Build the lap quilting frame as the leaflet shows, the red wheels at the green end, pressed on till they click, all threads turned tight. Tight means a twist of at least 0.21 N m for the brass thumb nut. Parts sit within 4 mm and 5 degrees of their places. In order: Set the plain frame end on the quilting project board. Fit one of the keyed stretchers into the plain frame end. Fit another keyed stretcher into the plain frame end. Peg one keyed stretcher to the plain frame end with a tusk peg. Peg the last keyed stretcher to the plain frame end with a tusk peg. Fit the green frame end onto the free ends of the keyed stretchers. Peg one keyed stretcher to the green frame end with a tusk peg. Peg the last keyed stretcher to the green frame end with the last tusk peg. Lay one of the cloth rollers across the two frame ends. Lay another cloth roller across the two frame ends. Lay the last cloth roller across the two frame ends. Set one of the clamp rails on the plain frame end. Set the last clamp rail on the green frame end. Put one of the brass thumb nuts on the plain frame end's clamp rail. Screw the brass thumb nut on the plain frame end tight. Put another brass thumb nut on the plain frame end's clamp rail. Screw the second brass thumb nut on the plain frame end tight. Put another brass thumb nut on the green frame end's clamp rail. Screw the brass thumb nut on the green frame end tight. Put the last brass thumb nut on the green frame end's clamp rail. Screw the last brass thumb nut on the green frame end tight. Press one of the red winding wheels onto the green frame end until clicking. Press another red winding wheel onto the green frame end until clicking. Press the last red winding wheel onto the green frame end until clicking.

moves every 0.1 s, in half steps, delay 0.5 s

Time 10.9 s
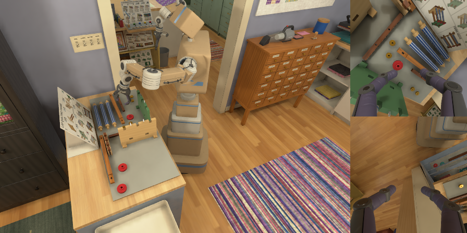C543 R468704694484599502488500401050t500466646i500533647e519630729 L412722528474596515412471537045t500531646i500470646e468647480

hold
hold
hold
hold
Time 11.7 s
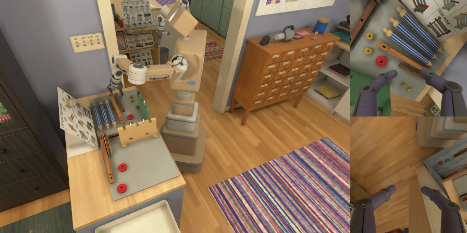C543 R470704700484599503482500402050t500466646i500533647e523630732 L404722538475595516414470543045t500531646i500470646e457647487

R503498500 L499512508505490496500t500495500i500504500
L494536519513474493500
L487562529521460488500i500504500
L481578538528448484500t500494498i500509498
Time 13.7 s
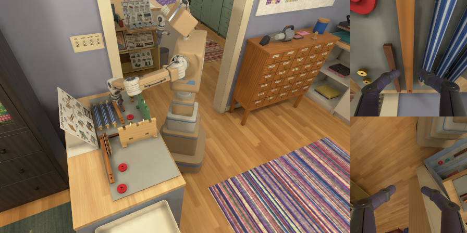C543 R471704700484599503482500402050t500466646i500533647e523630732 L395760557481591538411500455035t500526646i500475647e447673497

hold
L503500500
L499510506
L497524510
L495532514
L495532514
L497530512e490514527
L497524512
L499512506
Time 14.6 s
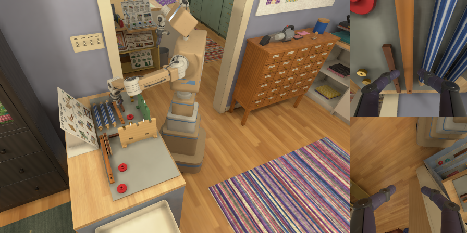C543 R471704700484599503482500402050t500466646i500533647e523630732 L395762557481591538411500455035t500526646i500475647e447675499

L503502500
hold
hold
Lt500495500i500506500
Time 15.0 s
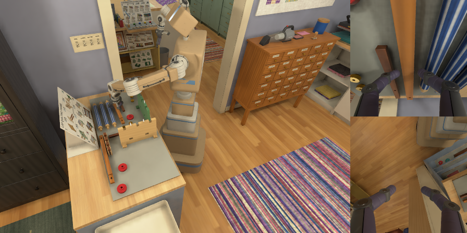C543 R471704700484599503482500402050t500466646i500533647e523630732 L394768560481591538411500455035t500526646i500475647e445678502

hold
Lt500495500
Lt500495500i500506500
Lt500495500i500506500
Lt500495500i500506500
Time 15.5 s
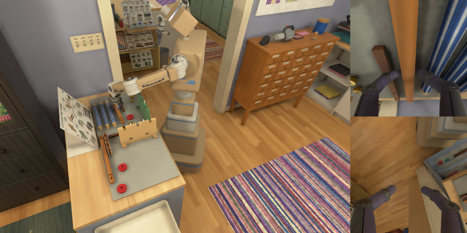C543 R471704700484599503482500402050t500466646i500533647e523630732 L393770561481591538411500455035t500526646i500475647e445679504

Lt500494498i500509497
L502498499t500483493i500525488
Lt500473485i500539476
Lt500470483i500542472
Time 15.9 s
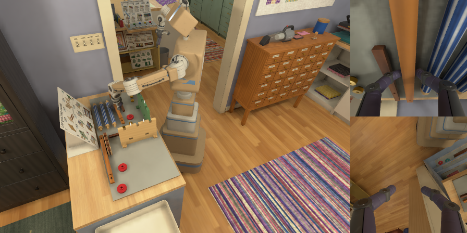C543 R471704700484599503482500402050t500466646i500533647e523630732 L393770561481591538411500455022t500520646i500481647e445679504

L502492499t500470484i500542473
L503472500
L503448500
L504424499
L506406498
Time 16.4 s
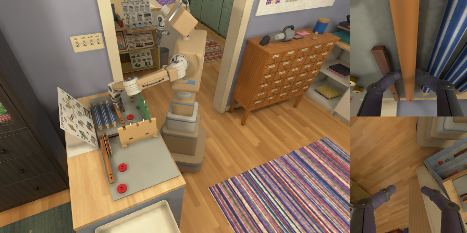C543 R471704700484599503482500402050t500466646i500533647e523630732 L393770561481591538411500455017t500517646i500483647e445679504

L509392496
L510380497
L512376496
L515372497e510434493
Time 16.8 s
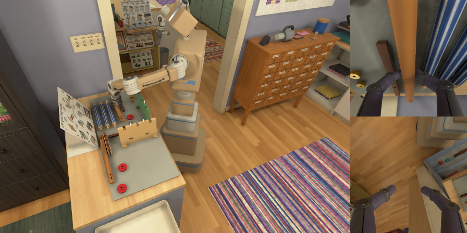C543 R471704700484599503482500402050t500466646i500533647e523630732 L394761561480591538411500455017t500517645i500483646e445674501

L523378494e514432492
L533386488499502498500
L559416479
L579448473502504499500
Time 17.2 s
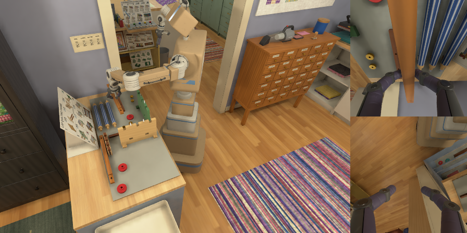C543 R471704700484599503482500402050t500466646i500533647e523630732 L395738560480590538411499455017t500517645i500483647e447662496

L574476473
L556490479
L532498489
hold
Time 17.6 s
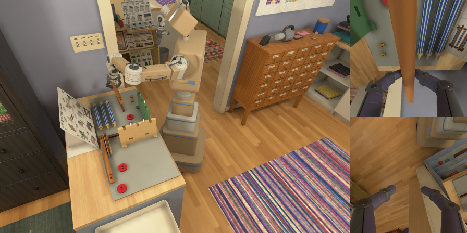C543 R471704700484599503482500402050t500466646i500533647e523630732 L402716558481591537411499455017t500517645i500483647e452650491

hold
hold
hold
B498503500
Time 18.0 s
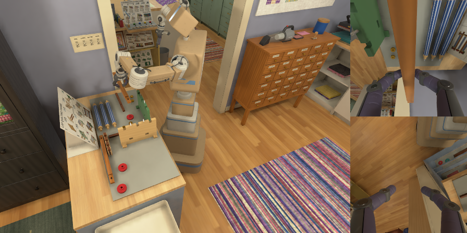C543 R471703700484599503482500402050t500466646i500533647e523630732 L414713553481590538410499457017t500517645i500483646e458651484

B494508500
B490514500
B486520500
B482526500
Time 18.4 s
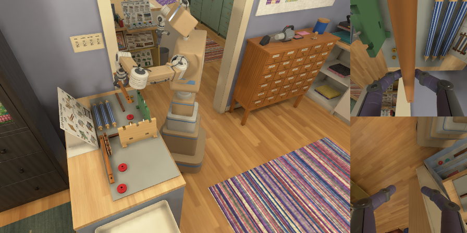C543 R471704700484599503482500402050t500466646i500533647e523630732 L414714553482591538410500457017t500517645i500483646e459651483

B477532500
B474536500
B471541500
B468545500
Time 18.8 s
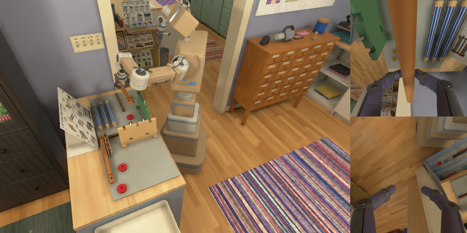C543 R473704695484599503482500402050t500466646i500533647e526630726 L417713548482591538410500457017t500517645i500483646e462651477

B466548500
B464551500
B463553500
B462554500
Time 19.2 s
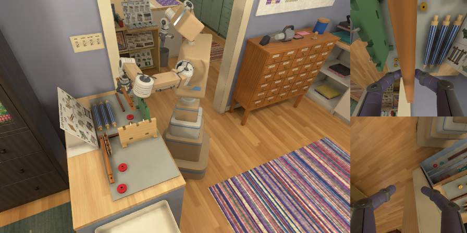C543 R480704680484599503482500402050t500466646i500533647e531630714 L423713534482591538410500457017t500517645i500483646e467651465

B462554500
B463552500
B463553500
B464551500
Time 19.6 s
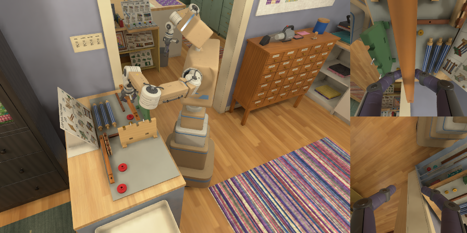C543 R492704655484599503482500402050t500466646i500533647e544630686 L435713508482591538410500457017t500517645i500483646e480651437

B466547500
B468545500
B472542499
B474537500
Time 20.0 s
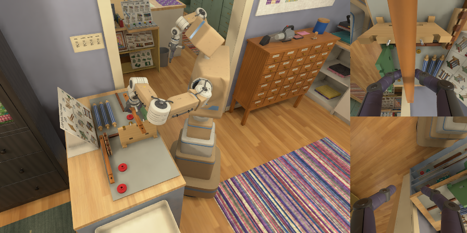C543 R503704629484599503482500402050t500466646i500533647e555630661 L446713482482591538410500457017t500517645i500483646e491651412

B476532501
B481526501
B485521500
B490515500
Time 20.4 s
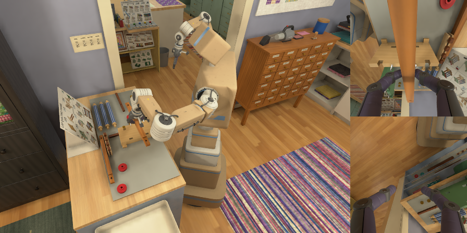C543 R511704608484599503482500402050t500466646i500533647e568630640 L455714461482591538410500457017t500517645i500483646e502651389

B494509500
hold
hold
Li500543472
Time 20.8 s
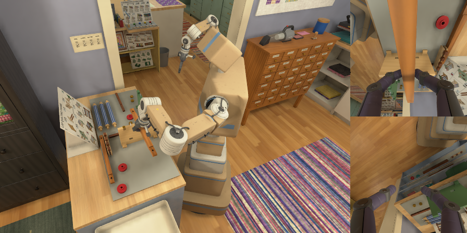C543 R518703595484599503482500402050t500466646i500533647e573630627 L462713448482590538410500457017t500517645i500483646e508651376

hold
hold
R506500498 L538498485500502500500
L572500473499502498500
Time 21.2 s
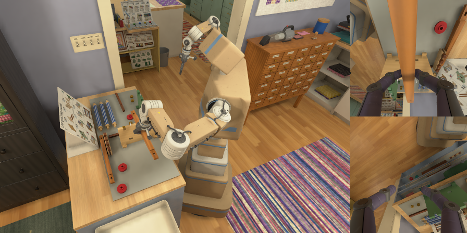C543 R519703592483599503482500402050t500466646i500533647e575630625 L463713445482590538410500457017t500517645i500483646e510651374

L593514465499504498500
L593538465
L564576476500502497500
L532610489
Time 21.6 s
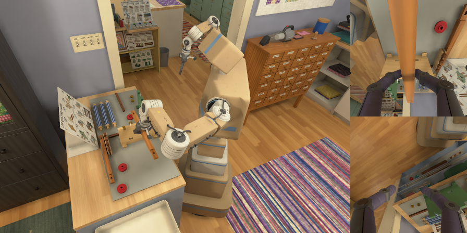C543 R519703593484599503482500402050t500466646i500533647e575630625 L465713445482591538410500457017t500517645i500483646e511651372

L512628496
L508630497e473542514
L509622499e471540521
L508610501498500501500
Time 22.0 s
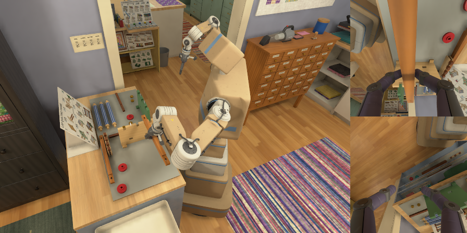C543 R520703593483599503482500402050t500466646i500533647e575630625 L481721438483591538409500459017t500517645i500483646e521657363

L503586508
L498560511
L499530508
hold
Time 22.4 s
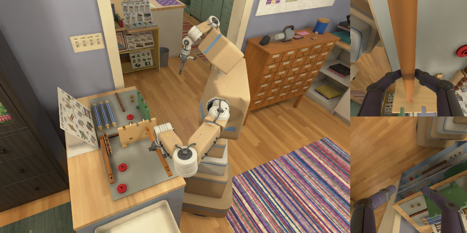C543 R519704593484599503482500402050t500466646i500533647e575630625 L483745438484591538409502459017t500517645i500483646e520665363

L503500500
hold
hold
hold
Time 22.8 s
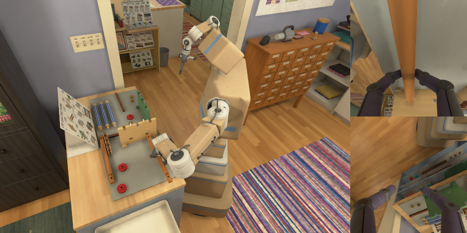C543 R519704593484599503482500402050t500466646i500533647e575630625 L483761440484591538409501459017t500517645i500483646e516673367

hold
L504502499
hold
hold
hold
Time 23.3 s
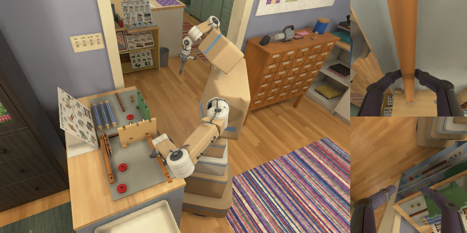C543 R519704593484599503482500402050t500466646i500533647e575630625 L482761440484591538409501459017t500517645i500483646e515673367

L500500507
L495500514
L495498516
L496498515
L497498512
L498500511
